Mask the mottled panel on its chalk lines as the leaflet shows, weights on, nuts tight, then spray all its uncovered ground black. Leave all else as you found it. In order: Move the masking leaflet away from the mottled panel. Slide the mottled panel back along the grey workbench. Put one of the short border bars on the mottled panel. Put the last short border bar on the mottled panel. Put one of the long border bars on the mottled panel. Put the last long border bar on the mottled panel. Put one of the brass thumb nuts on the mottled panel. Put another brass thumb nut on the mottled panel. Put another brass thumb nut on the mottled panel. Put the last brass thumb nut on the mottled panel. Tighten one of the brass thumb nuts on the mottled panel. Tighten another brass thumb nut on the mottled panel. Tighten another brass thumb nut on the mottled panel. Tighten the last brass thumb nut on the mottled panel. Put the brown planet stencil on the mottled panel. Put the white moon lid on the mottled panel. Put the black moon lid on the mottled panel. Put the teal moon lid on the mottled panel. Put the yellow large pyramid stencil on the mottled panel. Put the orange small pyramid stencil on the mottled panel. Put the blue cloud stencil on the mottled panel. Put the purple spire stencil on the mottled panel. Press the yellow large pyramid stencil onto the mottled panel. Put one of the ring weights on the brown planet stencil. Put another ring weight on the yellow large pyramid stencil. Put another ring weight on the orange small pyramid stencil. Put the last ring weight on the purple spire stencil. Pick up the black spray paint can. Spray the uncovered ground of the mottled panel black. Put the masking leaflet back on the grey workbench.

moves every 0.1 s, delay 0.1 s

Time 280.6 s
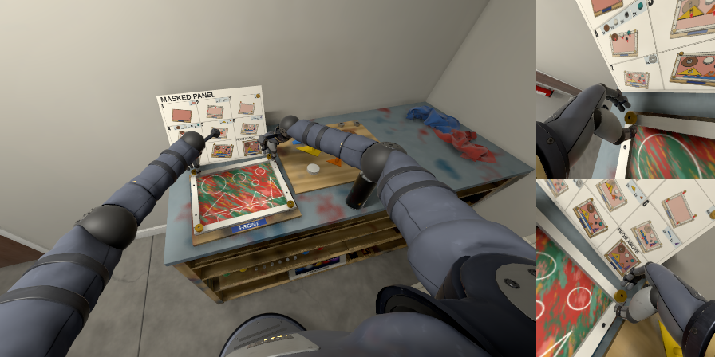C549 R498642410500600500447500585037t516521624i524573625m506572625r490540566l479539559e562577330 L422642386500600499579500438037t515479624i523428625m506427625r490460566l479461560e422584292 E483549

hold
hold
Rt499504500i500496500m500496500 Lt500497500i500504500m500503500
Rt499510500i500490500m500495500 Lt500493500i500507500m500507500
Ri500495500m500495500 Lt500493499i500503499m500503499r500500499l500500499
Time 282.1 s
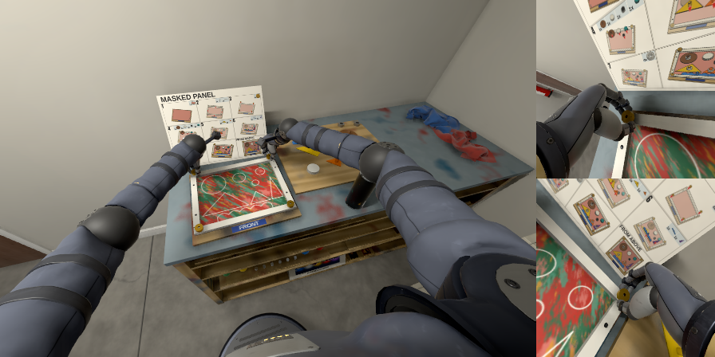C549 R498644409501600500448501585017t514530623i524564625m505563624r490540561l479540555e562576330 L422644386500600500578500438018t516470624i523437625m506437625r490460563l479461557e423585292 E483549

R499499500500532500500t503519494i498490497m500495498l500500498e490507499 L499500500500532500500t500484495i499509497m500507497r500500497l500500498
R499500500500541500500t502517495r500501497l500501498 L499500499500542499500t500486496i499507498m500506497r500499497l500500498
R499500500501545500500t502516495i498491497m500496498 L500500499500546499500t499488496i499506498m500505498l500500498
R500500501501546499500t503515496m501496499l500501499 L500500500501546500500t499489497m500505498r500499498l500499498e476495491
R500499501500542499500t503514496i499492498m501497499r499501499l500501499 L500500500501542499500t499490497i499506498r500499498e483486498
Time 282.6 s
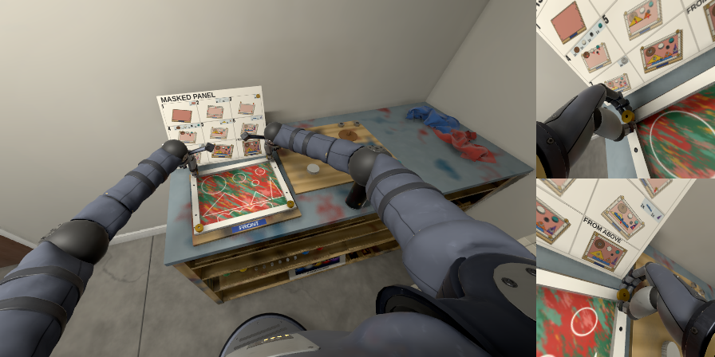C549 R498644410500600500507500600018t513530624i524564625m505563624r491541557l479541552e555579330 L422644386500600499528499404019t516471624i524437625m506437625r490460558l479461553e408587285 E483549

R500499501500537500500t504515496 L500500499500537499500t500489497i499506498e492483504
R500500501500533500500i499493498r499501499 L499499500500533500500t500488497i499507498r500499499l500499499
R500500500500528499500t504515496r500502499 L500499500501528500500t500487497m500506498r499498499
R500499500500521499500t505514496i499495498 L500499500501521499500i499508498l500499499
R500499500500511499500m500498499 L500499500500511499500
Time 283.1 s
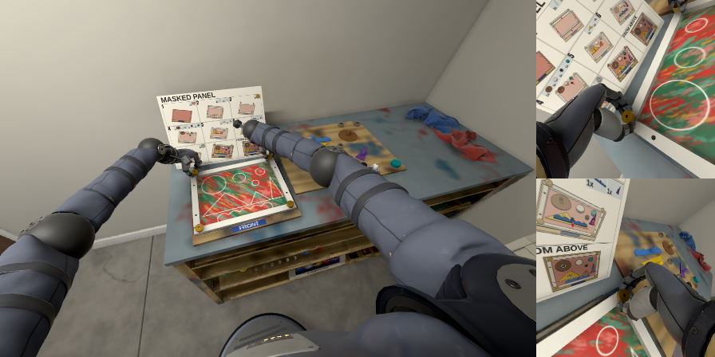C549 R498644410499600500567500574018t513529624i524563625m506563624r490542556l478542551e530578328 L422644386499600500462500407019t516471624i524437625m506437625r490458556l478459551e406582286 E483549

hold
R501499500t505514496i499493498m499496499 Lt499489497i499507498
Rt505516496i499492498 Lt499490497m500505498
Lt499491497i499506498
Lm500504498
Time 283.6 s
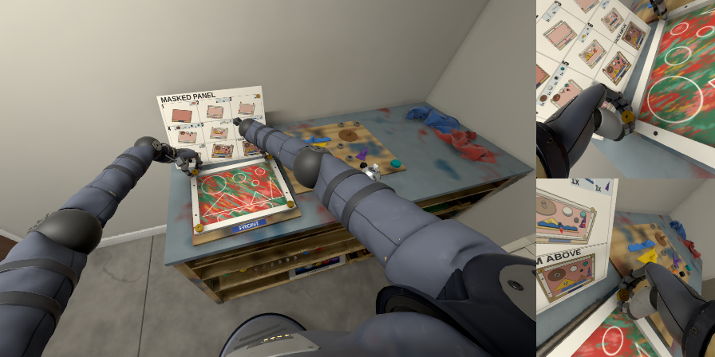C549 R498644410500600500574500567018t514530624i524563625m506563624r490543556l478542551e523576326 L422644386500600500453500412019t515471624i524437625m506437625r490457556l478459551e408581288 E483549

Rt503512497i499494498m500497499 Lt500493499i499504499m500503499
Rt501504499i499498499m500499499 Lt500498500i500501500m500501500
R500500500500499500500t500499500i500501500m500501500 L500499500500499500500t500501500i500499500m500499500
R500500500t500498500i500502500m500502500 Lt500502500i500498500m500498500
R500500500499499500500t500497500i500503500m500503500 L500500500500499500500t500503500i500497500m500497500e498497501
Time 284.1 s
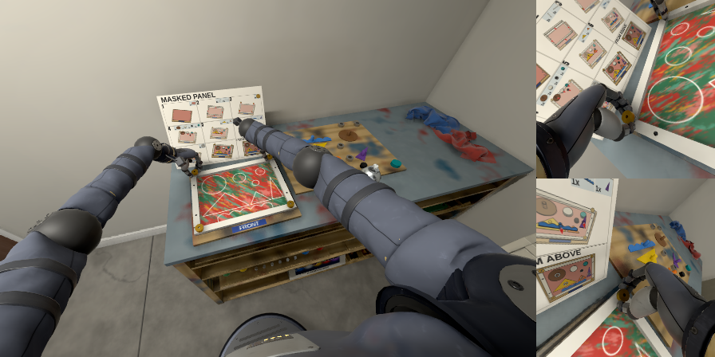C549 R498644410500600500574500567020t513529624i524564625m505564624r490543556l478542551e523576326 L422644386500600500454500411022t515472625i524436626m506436625r490457556l478459551e408581288 E483549

R500500500499491500500t500496500i500504500m500505500 L500500500500492500500t500504500i500496500m500496500e491497497
R500500500500481500500t501495500i500505500m500505500r500498504l501498502 L500500500500482500500t500505500i500494500m500495500r500500503l500501504
R502501500500474500500i500504500m501504501l501497503 L501501499500474500500t500503500m500496500r500501504l500501503e488506491
R501500499500469501500t502498500r500498507l500499504 L502499499500469500500r500502507l501502506e494509494
R501500499500466501500r500500504l500499503e547501504 L501500499500466500500r500501504l501500503
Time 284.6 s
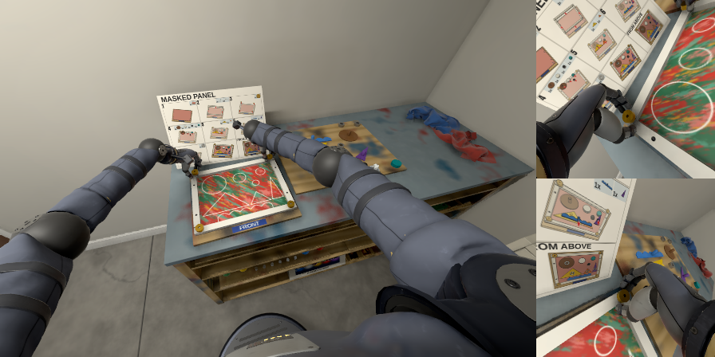C549 R498644410501600500555500583032t514523624i524570625m506570625r490541559l479540553e537579329 L422644386500600500477500403033t515478624i524430626m506430625r490458559l478459553e404581285 E483549

R500501499499463500500r500500504 L500499501500462500500r500499503l500499503
R499500499499459500500l500500502 L500499501500459500500r500500502l500500502
R500500500500456501500r500500502l500500502 L500499501500456500500r500500502
R501500500500456501500t500504500i500496500m500496500r500499502l500500504e525494500 L501500500500456500500t500495500i500505500m500504500r500502503l501501502
R501499500500464501500t500505500m500495500 L501500500500463501500i500506500m500505500r500501502
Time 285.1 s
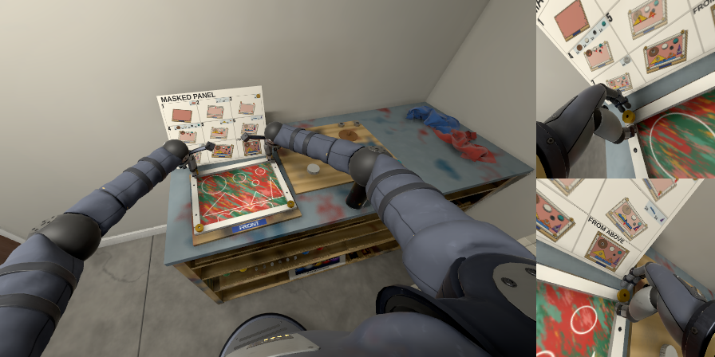C549 R498644409501600500485501599033t515522624i524571625m506571625r490541564l478539557e558579330 L422644386500600500547500412034t515478624i524429626m506429625r490459564l478460558e409583287 E483549

R500498501500474501500i500496500m500495500 L500500500500473501500t500495500i500506500m500505500
R499500501500486501500t500504500i500496500m500495500 L499500500500485500500t500495500i500505500m500505500
R499500500500495501500t500504500i500496500 Lt500499500i500501500m500501500
Rt500503499i499499500m500499499l501500499 Lt501492498i499504499m500503499r500500499l500500499
R500500500500502500500t501512497i499497499m500495498r500501498l501500498 L500500499499502500500t502483495i499508497m500507497r500500497l500500497
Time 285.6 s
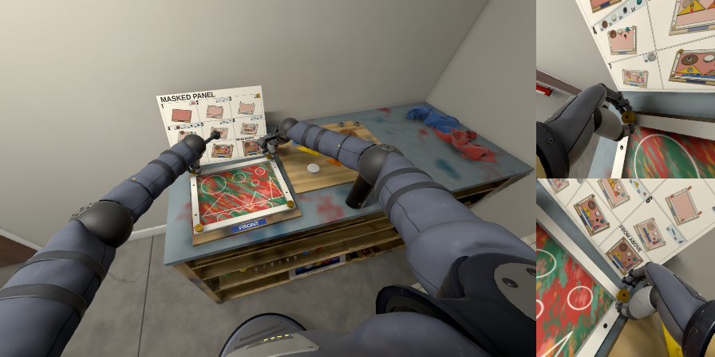C549 R498643410500600500446500584022t515527625i524565625m506564626r490540566l478539560e562578330 L422643386500600501579500439022t515473625i524436626m506436626r490460566l479461559e421582293 E483549

R500500500500511500500t502519494i499493498m499491496r500500497l501500497 L500500499499510500500t502480493i499510496m500508496l501500497
R500500500500520500500t502520493i499492497m499490496r500500497 L500500500500520500500t501483495i499509497m500507497r500500497
R499500500500532500500r500500497l501500497 L500500500500532500500t501483495i498510497m500508497r500500497l501499498e468502486
R499499501500541500500t501518495i499492498r500500497e480506500 L500500500500542500500t501482494i498511497l500500498
R499499501500545500500t501516496r500500497l500500498 L500500500500545500500r500500497l500500498
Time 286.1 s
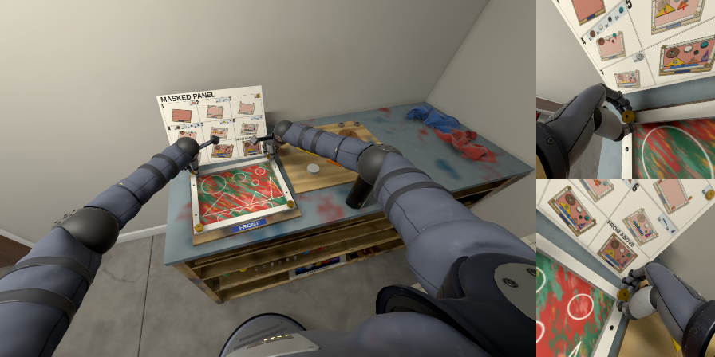C549 R498644409500600499473501596018t515530624i524564624m506564625r490540562l479539557e560578330 L422644386500600500558500419019t516470624i524436625m506437624r490460562l479460556e412583289 E483549

R500499501500544499500t502519494i499492498m500489496r500500497l500500498 L500500500500544499500t501484495i499510497m500507497r500499497l500500498
R500499500500540499500m500490496l500500498 L500500500500540499500m500506498l500499498e488495496
R500500500500536500500t503517495i499494498m500491497r500501498l500501498 L500500500500535499500t500486496r500499497l500499498
R501500501500533500500t502515496i499495499m500492497r499501498l500501498 L500500500500532500500i498509498l500499498
R501499500500529499500t502514496i499496499 L500500500501529500500t500487496r500499498
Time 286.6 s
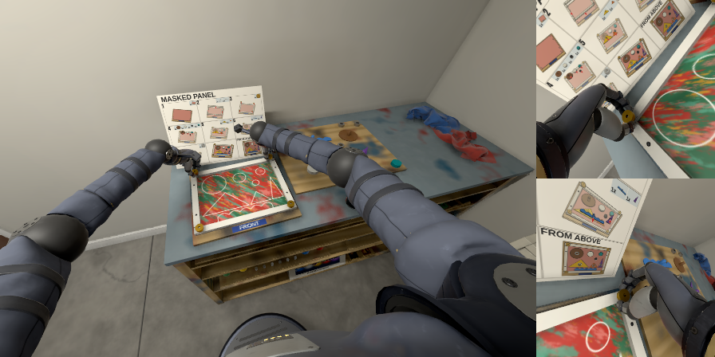C549 R498644410499600500548501588018t514529624i524562625m506563625r491540558l479540553e542580330 L422644386500600499485499401019t516470624i524437625m506437625r490459558l478459553e403581285 E483549

R500499500500523499500t502513496i499497499m499493497r499501499l500501499 L500500500501523500500i499508498m500505498l500499499
R500500500500512499500t502510497i499498499m499495498l500501499 L500500500500513500500t500488497r500498499
Rt502508498i500499499m499496498r500502499 Lt500488497i499507498m500504499
R501499499500501500500t502507499l500501499 Lt500489497
Rt502509498i500497499m500495498 Li499506498
